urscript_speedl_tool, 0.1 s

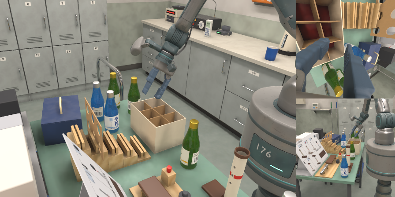R 7 426 876, -45 84 -29, -86 -50 -10, 42. Base. Camera 628, 1 46 89, 100 -3 0

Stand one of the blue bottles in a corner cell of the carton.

speedl(in_tool([-0.017, 0.043, 0.009, -0.26, 0.00, 0.72]), a=5)
rq_move(136)
set_base([0.000, 0.000, 0.00])
